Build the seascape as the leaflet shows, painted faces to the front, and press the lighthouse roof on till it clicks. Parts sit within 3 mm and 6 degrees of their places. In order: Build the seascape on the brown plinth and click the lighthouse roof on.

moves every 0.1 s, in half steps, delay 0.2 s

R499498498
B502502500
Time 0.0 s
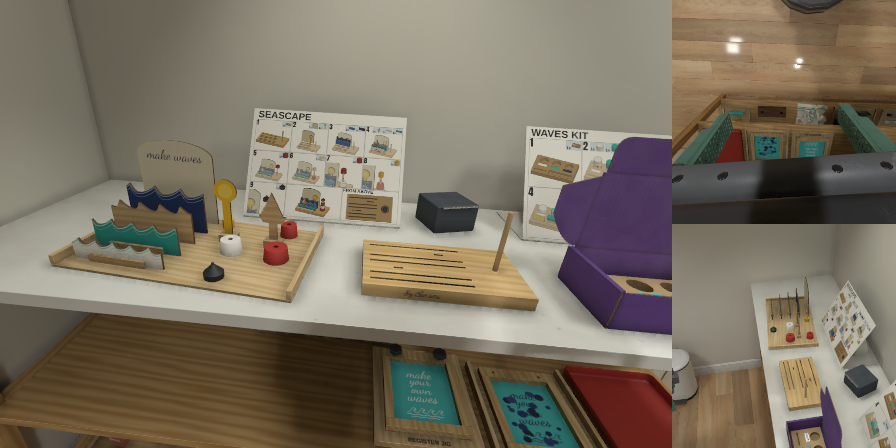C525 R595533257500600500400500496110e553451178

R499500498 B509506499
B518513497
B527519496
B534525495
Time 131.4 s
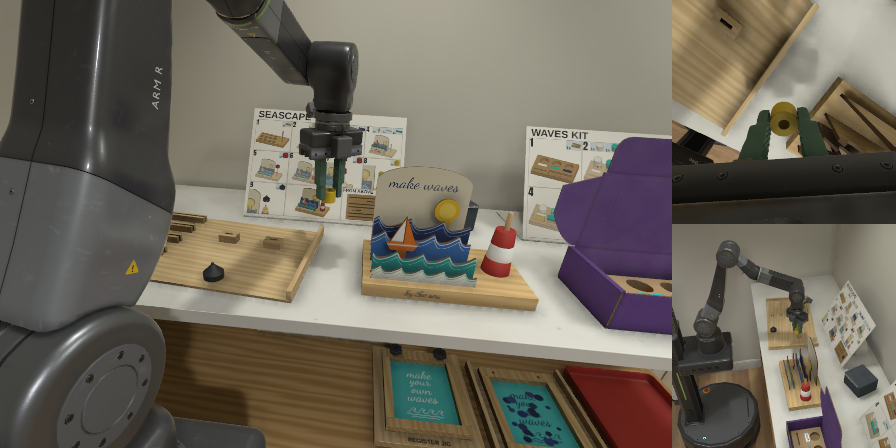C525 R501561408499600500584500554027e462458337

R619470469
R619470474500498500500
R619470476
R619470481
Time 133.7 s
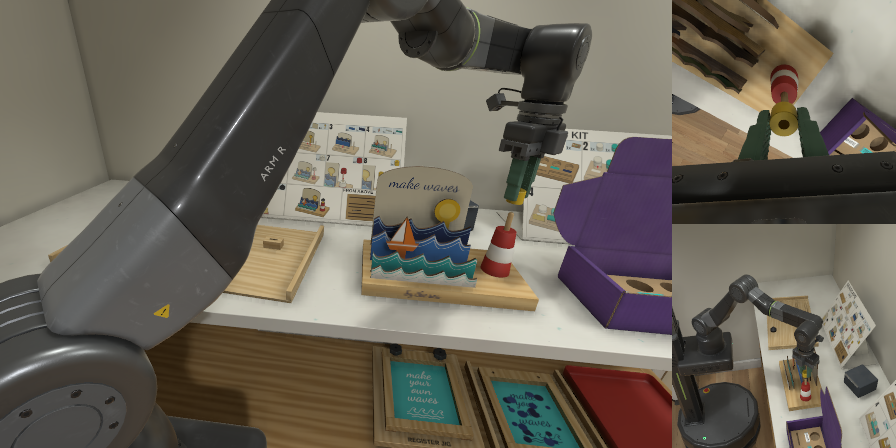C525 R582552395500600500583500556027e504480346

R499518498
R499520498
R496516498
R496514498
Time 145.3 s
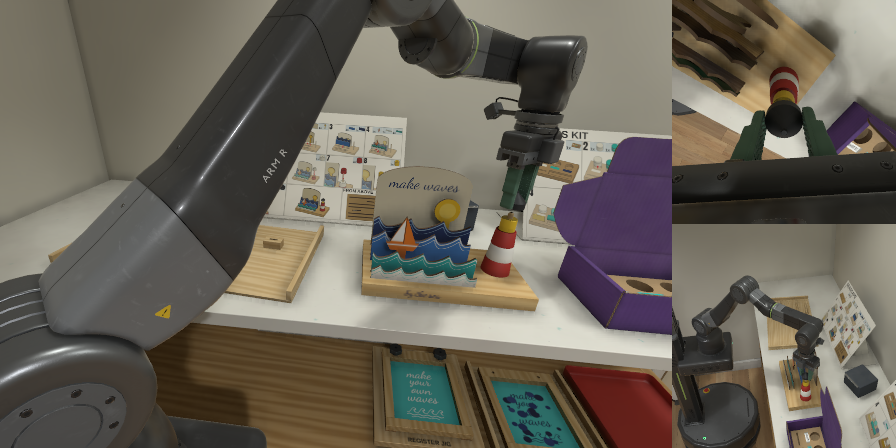C525 R583556395500600500582500557037e505481347

R496510498
R498508497
R497510499
R497508499
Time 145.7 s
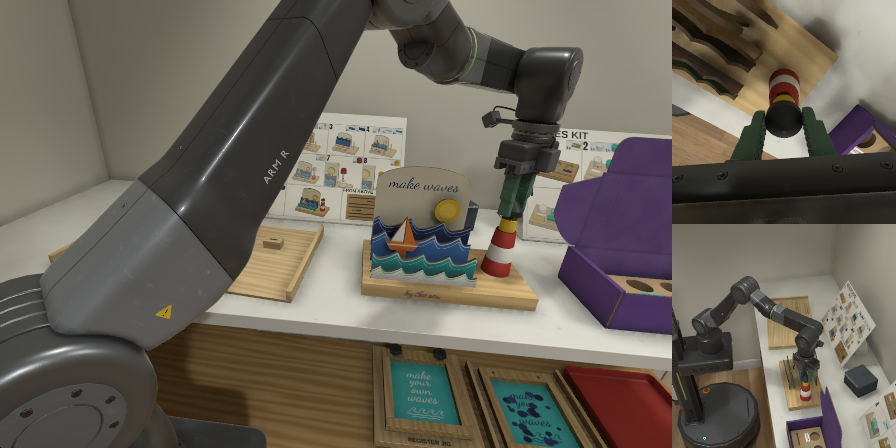C525 R582560395500600500582500557037e505481347

R497508499
R497512499
R499514498
R496514498
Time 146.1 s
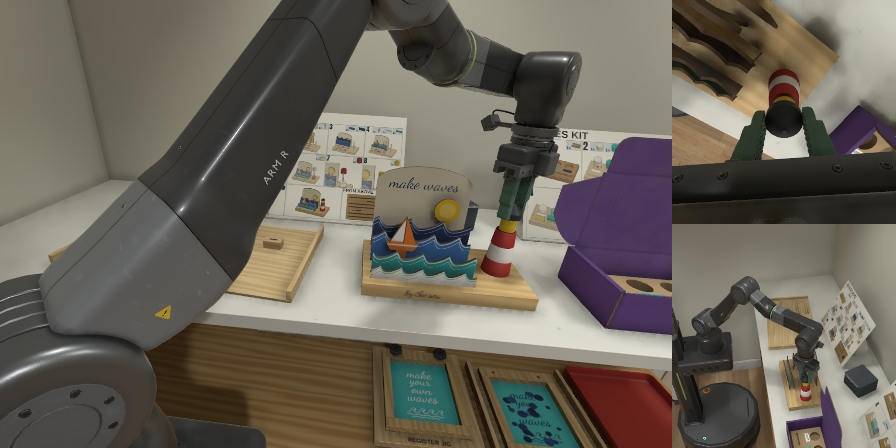C525 R582561395500600500582500557037e506481348

R496516498
hold
hold
hold
R497508499
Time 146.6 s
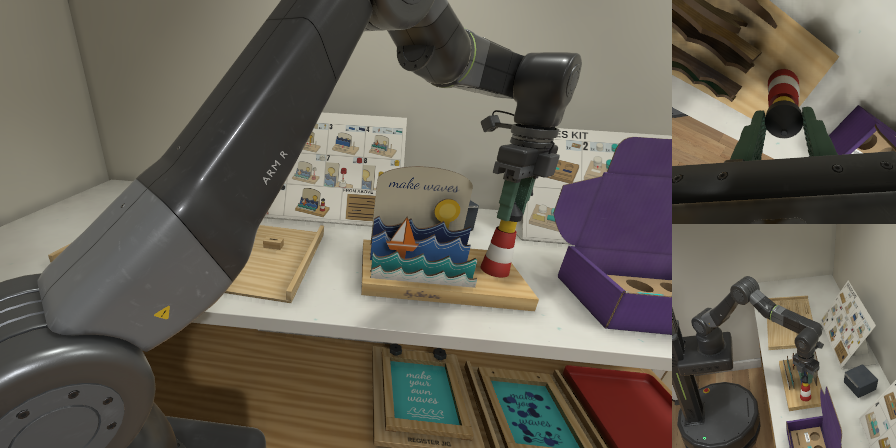C525 R583561395500600500583499556037e506482348

R496502498
R496498498
R496494498
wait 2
R496494498500500500510
R496494498500500500509
hold
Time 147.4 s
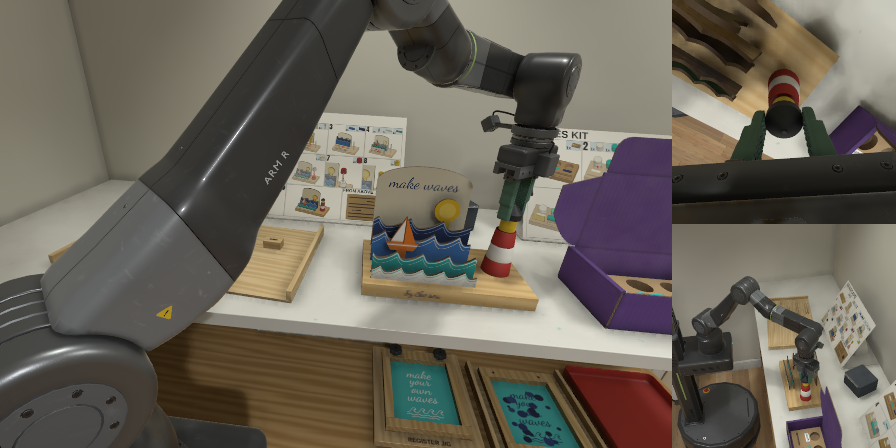C525 R583561395500600500583500556037e506481347

hold
hold
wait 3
R499484498
R499456498
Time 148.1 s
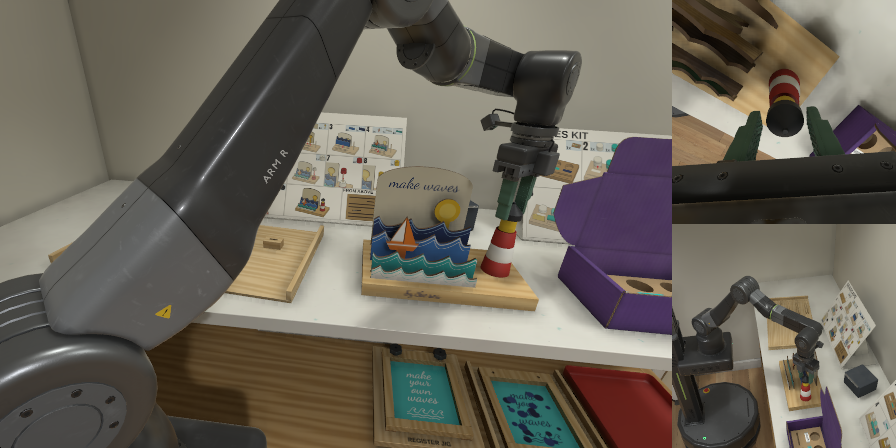C525 R582561395500600500583500556046e505481347

R499426496
R498404489
R496406472
R492428445
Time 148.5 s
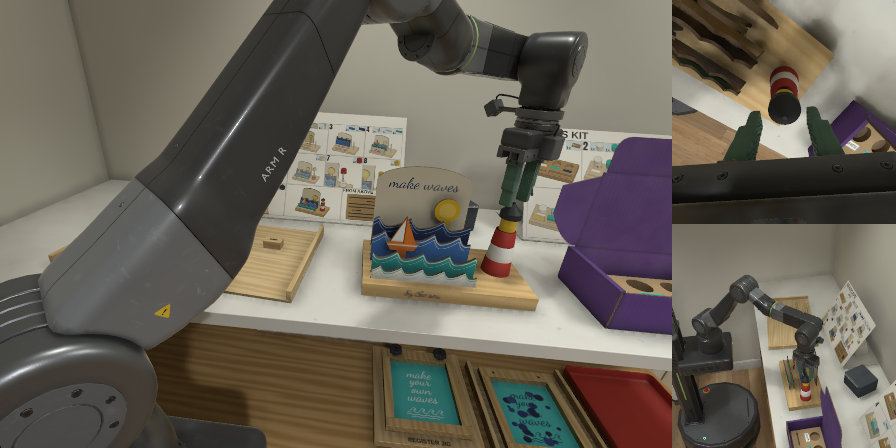C525 R582549395500600500583500556046e504479345

R492448419
R491452400
R492456405
R492466426
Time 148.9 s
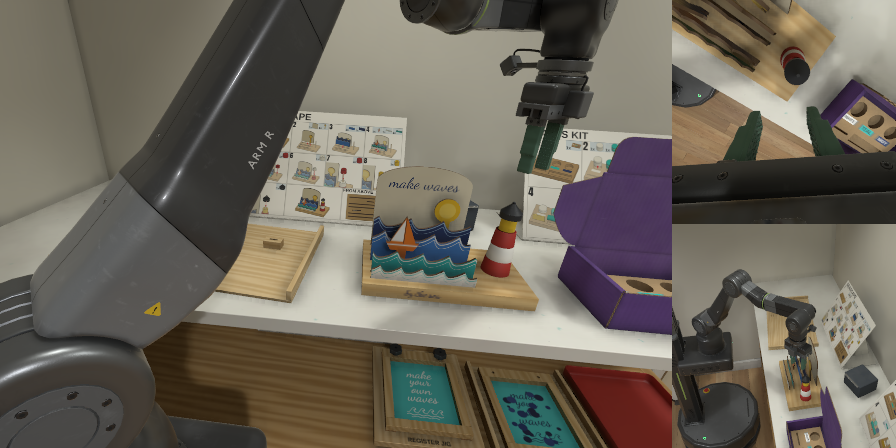C525 R581535382500600500582500557046e499470335

R495480456
R497490481
hold
hold
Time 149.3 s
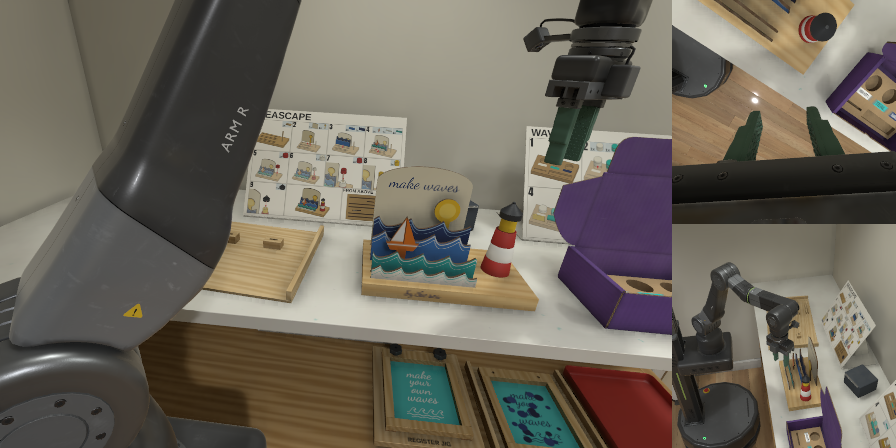C525 R580529368500600500583499557046e496466329

hold
hold
hold
hold
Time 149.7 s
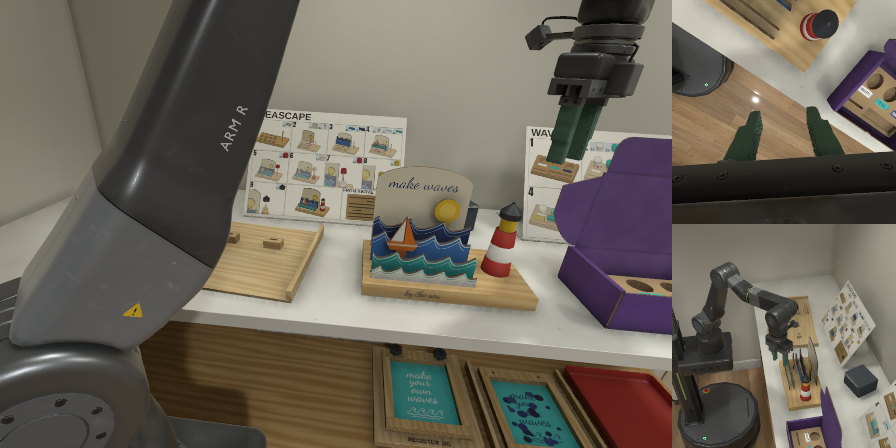C525 R580528368500600500583500556046e496466329

hold
hold
hold
hold
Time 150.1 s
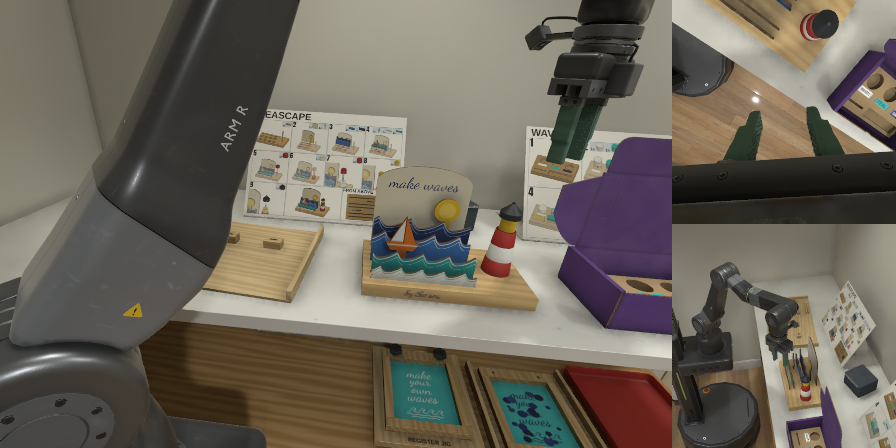C525 R580528368500600500583500556046e496466329

hold
hold
hold
hold
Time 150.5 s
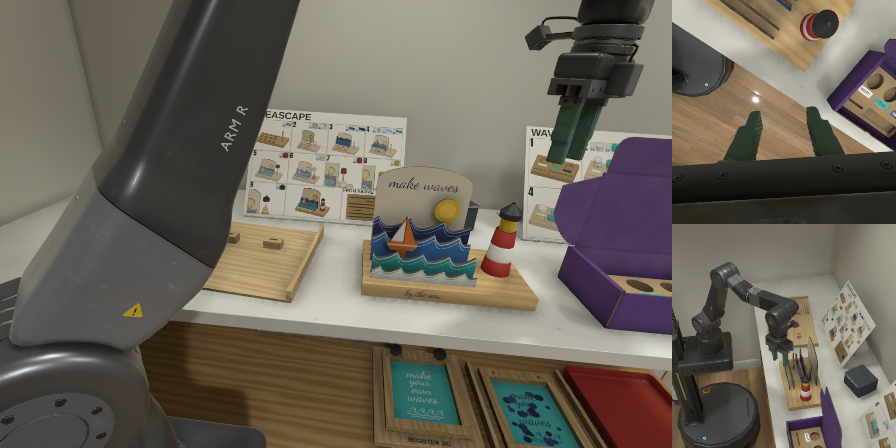C525 R580528368500600500583500556046e496466329

done
